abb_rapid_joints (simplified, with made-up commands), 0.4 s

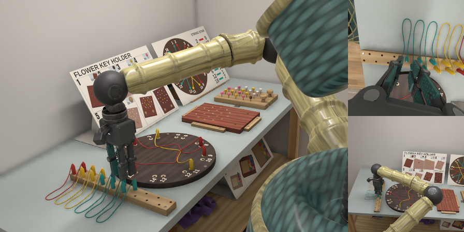R joints 124 48 65 114 -69 -84 -21, 658 -198 89, -1 -2 -100, 98 -18 -1, 23. Torso joints 444. Camera -7 452 618, 55 -74 -39, -82 -57 -6
MoveAbsJ [124.2,48.1,64.8,113.6,-69.0,-83.9,-20.7], v10, fine, tool0;
g_MoveTo 22.9;
Set_torso [444.2];

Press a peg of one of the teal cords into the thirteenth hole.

MoveAbsJ [123.5,45.4,65.4,113.0,-68.4,-82.4,-18.8], v80, fine, tool0;
